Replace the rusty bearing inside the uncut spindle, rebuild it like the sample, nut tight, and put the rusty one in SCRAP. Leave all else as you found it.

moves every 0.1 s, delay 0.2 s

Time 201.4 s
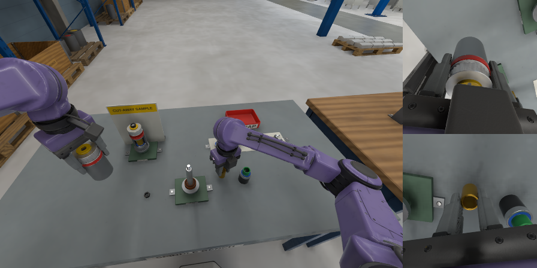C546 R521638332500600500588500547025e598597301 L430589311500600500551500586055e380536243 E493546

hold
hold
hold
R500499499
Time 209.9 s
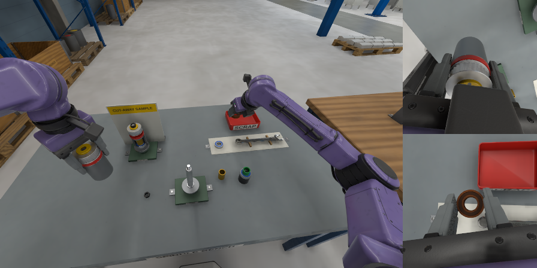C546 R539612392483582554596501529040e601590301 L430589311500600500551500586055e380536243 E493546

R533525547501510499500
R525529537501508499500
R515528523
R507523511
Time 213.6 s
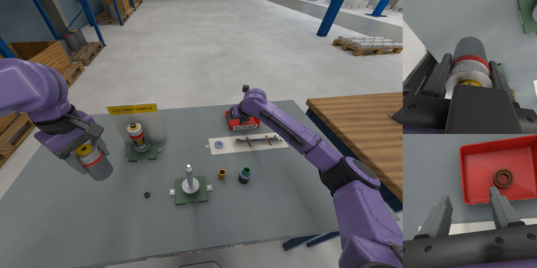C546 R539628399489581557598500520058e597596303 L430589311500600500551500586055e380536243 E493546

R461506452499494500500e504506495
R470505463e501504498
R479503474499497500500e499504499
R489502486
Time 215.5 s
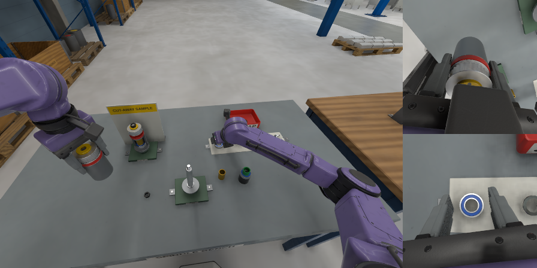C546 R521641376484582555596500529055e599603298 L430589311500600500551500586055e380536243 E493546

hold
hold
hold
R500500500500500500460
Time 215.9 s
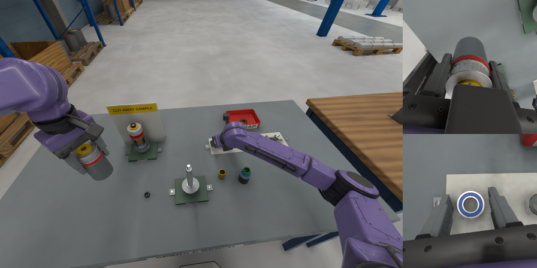C546 R521645376484582555596500529055e599604298 L430589311500600500551500586055e380536243 E493546

R500500500500500500460
R500500500500500500460
R500500499500500500490
R500500499500500500490
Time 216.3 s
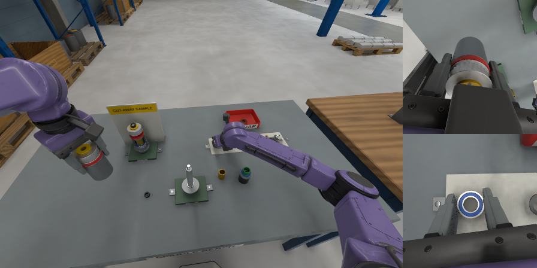C546 R521645376484582555596500529040e599604298 L430589311500600500551500586055e380536243 E493546

R500499499500500500490
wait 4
R501493500
R500485499500499500500
R497471493500498500500e502493502
R492459485500496500500e503489503
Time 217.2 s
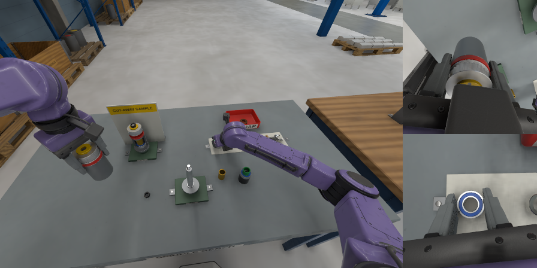C546 R521644376484582555596500529040e599604298 L430589311500600500551500586055e380536243 E493546

R487450475500494500500e503486504
R482446467500492500500e503482506
R479445462500491500500e501481507
R478446460500490500500e499480508
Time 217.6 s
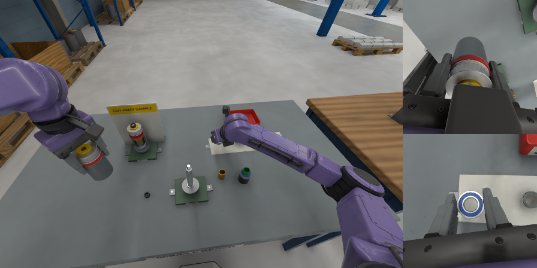C546 R518631371481582554594500533040e600600299 L430589311500600500551500586055e380536243 E493546

R477448458499489500500e497479509
R475451455499488500500e494479510
R472457450499488500500e491480511
R470464446500487500500e489482511
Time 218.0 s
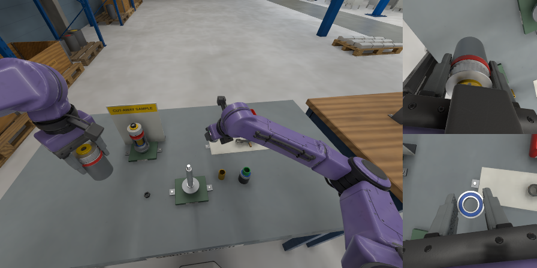C546 R510613357474582552590500544040e600594301 L430589311500600500551500586055e380536243 E493546

R468474441500485500500e488486510
R467483440500484500500e486489510
R468492441499485500500e484492510
R471497447499487500500e483495510
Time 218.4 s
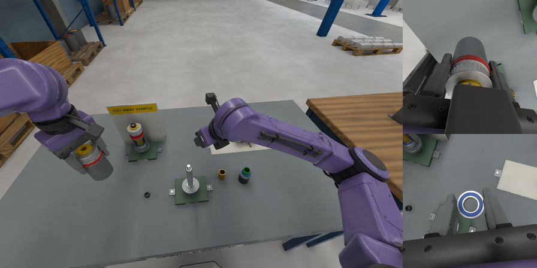C546 R500601339467582547582500558040e597588305 L430589311500600500551500586055e380536243 E493546

R478499459499490500500e484497508
R485499472500493500500
R492500485
hold
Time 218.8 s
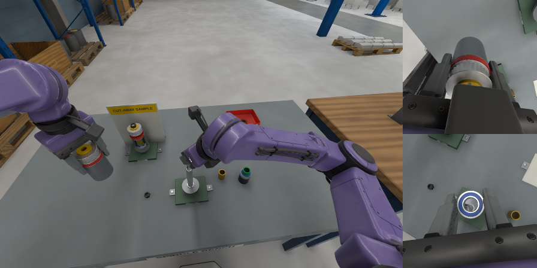C546 R491600323461582542572500569040e591585308 L430590311500600500551500586055e380536243 E493546

R500500498
hold
hold
R500505500
R500511500
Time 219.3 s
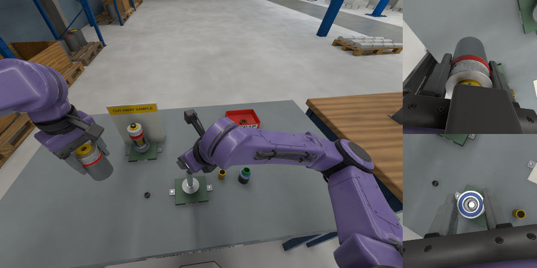C546 R490600320460582541571500570040e590585309 L430589311500600500551500586055e380536243 E493546

R500519500
R501524499e504518495
R501526499500499500500e504521494
R501528499
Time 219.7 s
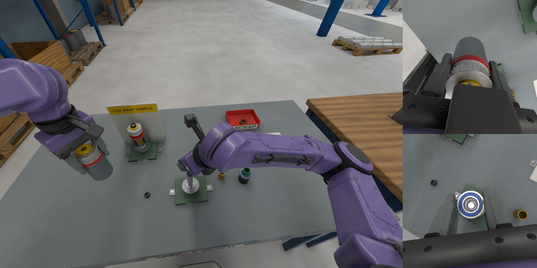C546 R490604320460582541571500570040e590587308 L430589311500600500551500586055e380536243 E493546

R500531499
R501537500e505523490
R501541500e506526488
R501542500e506526487
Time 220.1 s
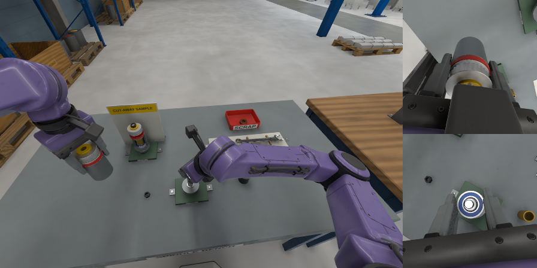C546 R490613320459582541571500571040e591593306 L430589311500600500551500586055e380536244 E493546

R501541500e505522489
R500538501e503518491
R501530501
R501520501
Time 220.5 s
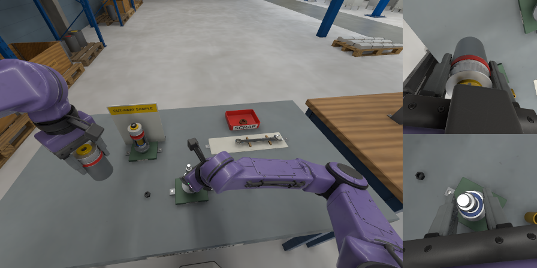C546 R490625321458580542571499571040e594601303 L430589311500600500551500586055e380536244 E493546

R501514500
R501518500
R501522501
R501521501
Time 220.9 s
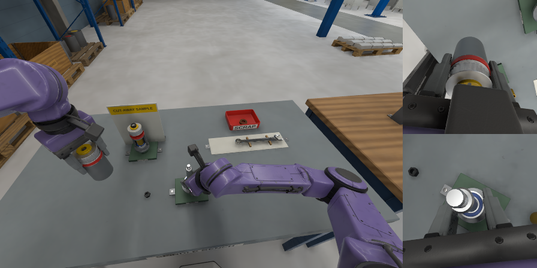C546 R490630321458581542570499571040e594604301 L430589311500600500551500586055e380536244 E493546

R501517501
hold
hold
hold
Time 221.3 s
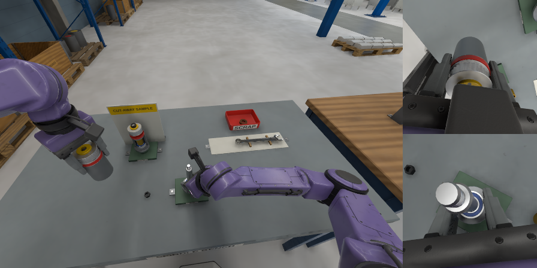C546 R490633321458580542570500571040e595605300 L430589311500600500551500586055e380536244 E493546

R500509501e497506499
R500506501
R500503501
R500501501
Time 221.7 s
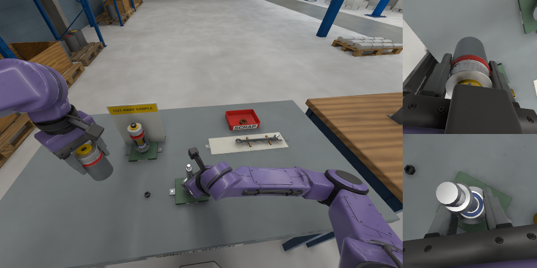C546 R490633321458580542570499571040e595605300 L430589311500600500551500586055e380536244 E493546

R500500501
R500500501499501500522
hold
hold
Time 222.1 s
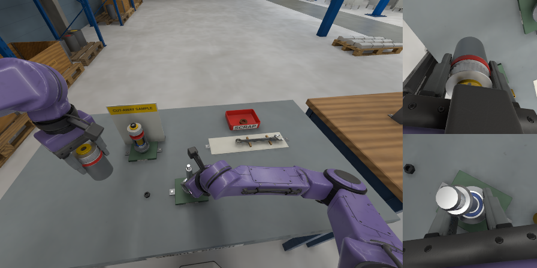C546 R490633320459582541570500571040e594605300 L430589311500600500551500586055e380536243 E493546

hold
R501498499
R501493499
R501486499
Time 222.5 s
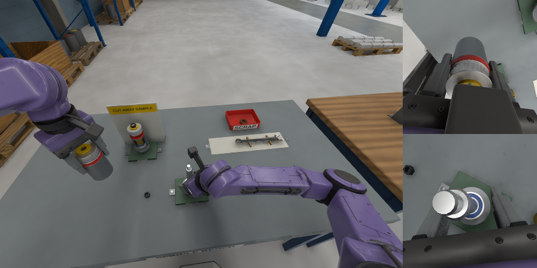C546 R490633320459582541571500571062e594605300 L430589311500600500551500586055e380536243 E493546

R501471500e496488508
R500458499e493481512
R500445499e491471516
R500438499e491462518
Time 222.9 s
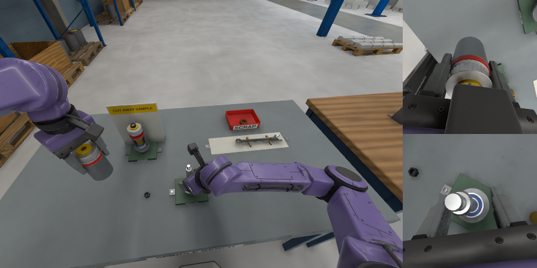C546 R490627320459582541571500571062e594603301 L430589311500600500551500586055e380536243 E493546

R501438500e490459516
R502443500499500499500e491461513
R508458503497502497500e495467508
R516473506493504494500e500471504
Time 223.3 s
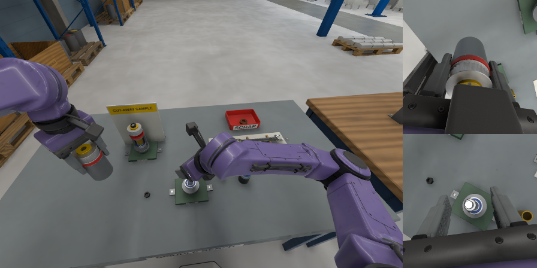C546 R490607320459582541571500571062e591592306 L430589311500600500551500586055e380536243 E493546

R529488511489508490500e506474500
R539497515484510486500
R546501518480512484500
R549502519478513483500
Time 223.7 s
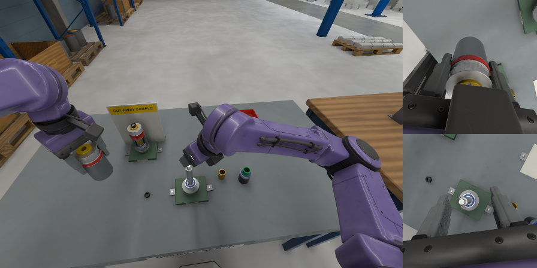C546 R496598323468588535575500567062e591581309 L430589311500600500551500586055e380536243 E493546

R549505518478514484500
R546511516479513486485e510485494
R537525513482510489500e508501496
R527540509487507492500e505515498
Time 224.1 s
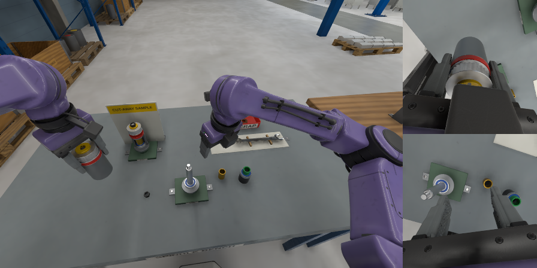C546 R512598329490598515584500554059e596571306 L430588311500600500551500586055e381536243 E493546

R516554505492504495500e505527497
R508561502e506535496
R502561500e502538496
R500556499
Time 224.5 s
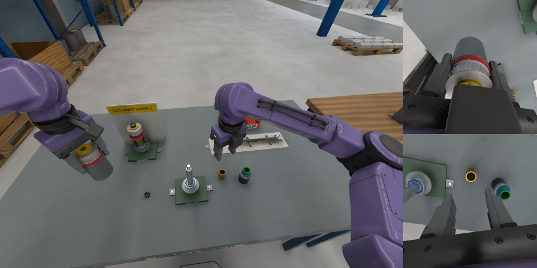C546 R521613333500600500588500547047e598575305 L430589311500600500551500586055e380536243 E493546

R500543499
R500529499
R500515499
hold
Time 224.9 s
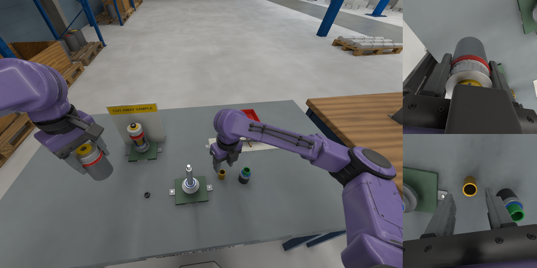C546 R521631333500600500588500547047e599586304 L430589311500600500551500586055e380536243 E493546

hold
hold
R501503499
R501507500
R501513500
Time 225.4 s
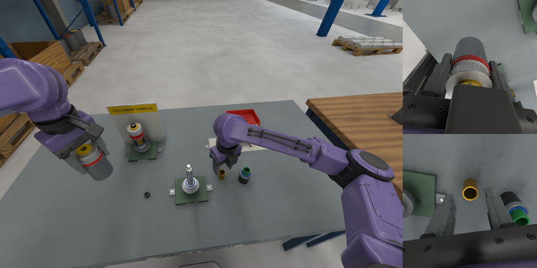C546 R521634333500600500588500547047e599588303 L430589311500600500551500586055e380536243 E493546

R501517500
R501517499
R501514499
hold
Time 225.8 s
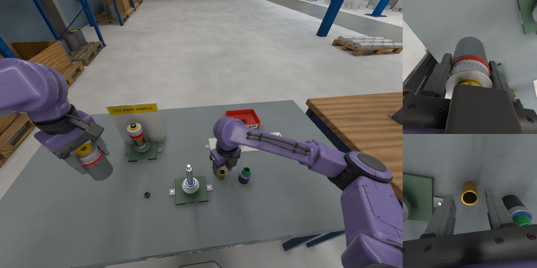C546 R521638333500600500588500547047e599590303 L430589311500600500551500586055e380536243 E493546

hold
R500500500
R500500500500500500460e499503500
R500500500500501500460e499503500
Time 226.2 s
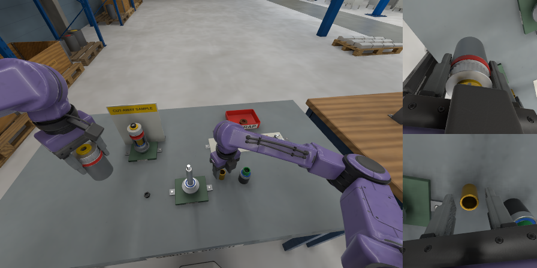C546 R521641333500600500588500547047e599592302 L430589311500600500551500586055e380536243 E493546

R500499499500500500468e499503500
hold
hold
hold
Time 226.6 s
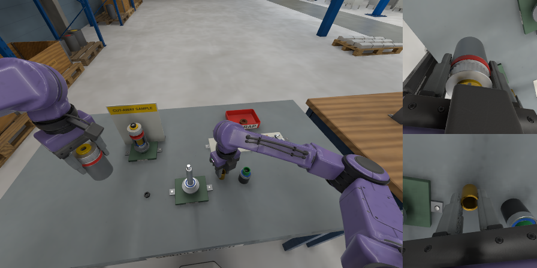C546 R521641333500600500588500547025e599592302 L430589311500600500551500586055e380536243 E493546

R501494500
R501485500
R501469500
R500455499
R500442499e500467506
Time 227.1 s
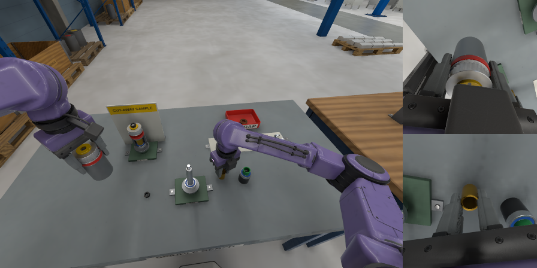C546 R521639333500600500588500547025e599592302 L430589311500600500551500586055e380536243 E493546

R500435499e498463506
R498432499e495461506 Le500499499
R495432497e491459506
R484438491
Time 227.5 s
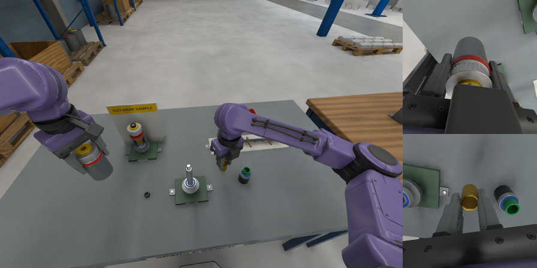C546 R521622333500600500588500547025e599581304 L430589311500600500551500586055e380536243 E493546

R471447485
R456464478
R446479475
R444491473e455485513
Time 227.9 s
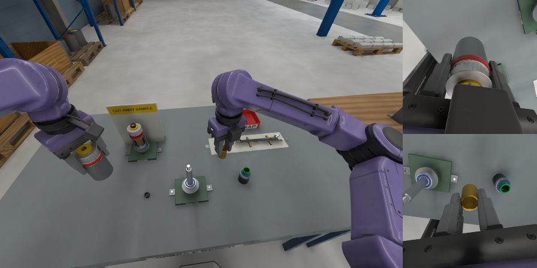C546 R517601330500600500588500547025e594568307 L430589311500600500551500586055e380536243 E493546

R448497475e456491511
R460499480e465497508
R472500486
R486500493
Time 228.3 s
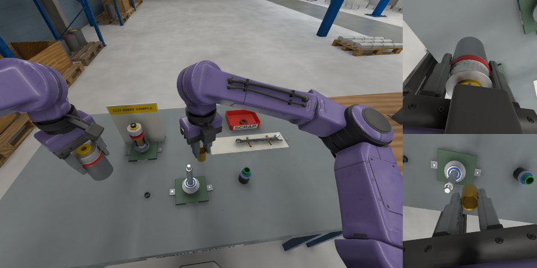C546 R499595322501600500588499547025e580560311 L430589311500600500551500586055e381536243 E493546

hold
hold
R501499499
hold
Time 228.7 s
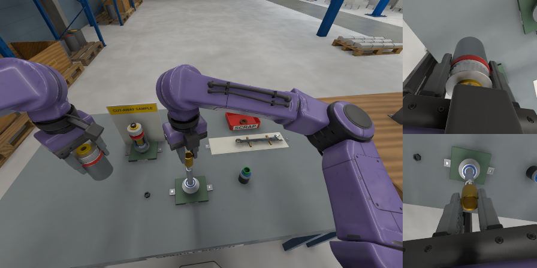C546 R491595319500600500588500547025e573559312 L430589311500600500551500586055e381536243 E493546

R500500499
R500505499
R500511499
R501520499
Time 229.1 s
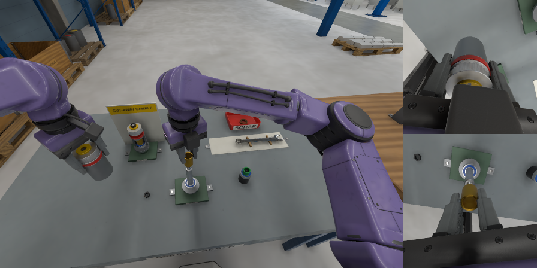C546 R491595319500600500588500547025e573559312 L430589311500600500551500586055e381536243 E493546

R501526499
R501532499
R500534500e503527503
R500539500e501532503
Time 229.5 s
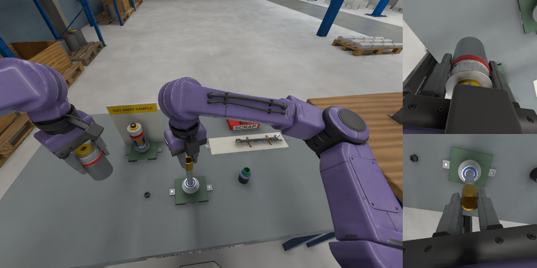C546 R491602318500600500588500547025e573563313 L430589311500600500551500586055e380536243 E493546

R501542500
R501541499
R501536499
R501526499
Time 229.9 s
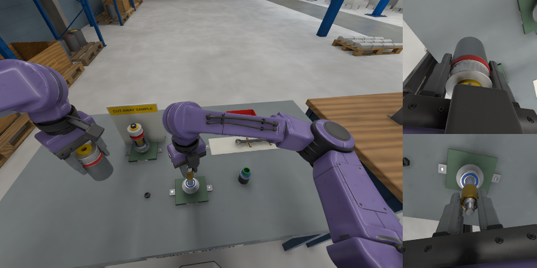C546 R491617319500600500588500547025e574573314 L430590311500600500551500586055e380536243 E493546

R501517499
R501509499
R501504499500500500522
hold
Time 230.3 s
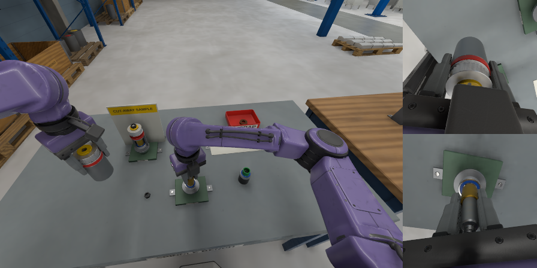C546 R491626318500600500588500547025e575580314 L430590311500600500551500586055e380536243 E493546

hold
hold
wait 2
R500493500 Le501505499
R500485500
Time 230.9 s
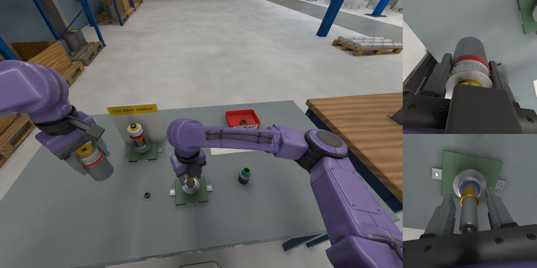C546 R491626318500600500588500547047e575581314 L430590311500600500551500586055e380536243 E493546

R500471499
R500457499
R501446499e497465499
R502442500
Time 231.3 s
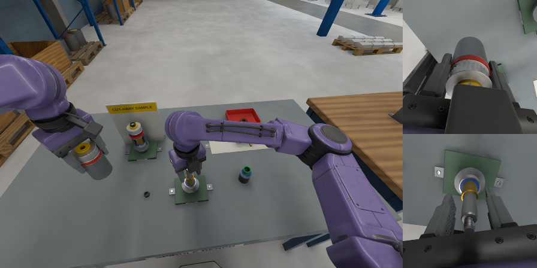C546 R491619318500600500588500547047e575576314 L430588311500600500551500586055e381536243 E493546

R507449501
R514460502
R529477505
R543489509e538500490
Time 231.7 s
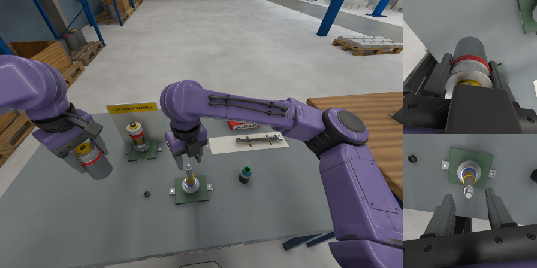C546 R492601319500600500588500547047e574564313 L430588311500600500551500586055e381536243 E493546

R557497512e549508486
R564500514e554510481
R566502514e554511477
R566506513e551513474
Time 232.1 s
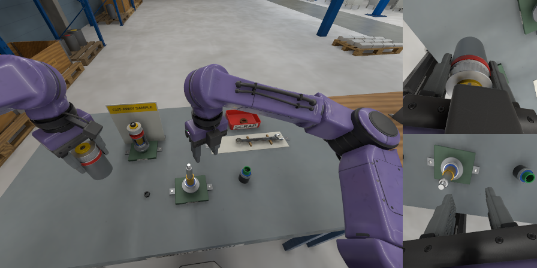C546 R507596322500600500588500547047e585562310 L430588311500600500551500586055e381536243 E493546

R563514513e549520472
R560524513500501499515
R552538511
R542548508
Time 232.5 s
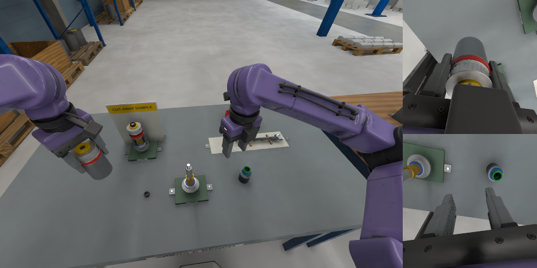C546 R528599327499600500588501547047e603566302 L430588311500600500551500586055e381536243 E493546

R527554505
R516552503e513528486
R507542501e506523492
R503529500
